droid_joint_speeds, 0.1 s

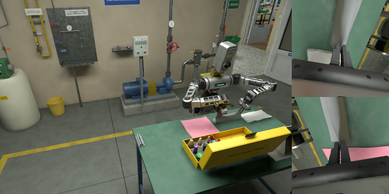R joints 82 44 -78 119 -76 96 -13, 320 -126 82, -25 11 -96, 97 -1 -25, 5. L joints 93 38 -90 116 -72 88 -12, 323 92 82, -26 -10 -96, -97 1 26, 5. Torso joints 366. Base. Camera 1442 -1098 1037, -84 24 -49, 28 96 -2

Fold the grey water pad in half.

[-0.11, -0.08, -0.05, -0.32, 0.01, 0.01, -0.24, 0.98, -0.11, -0.08, -0.04, -0.30, 0.02, 0.04, -0.22, 1.00, 0.000, 0.000, 0.000, 0.00]
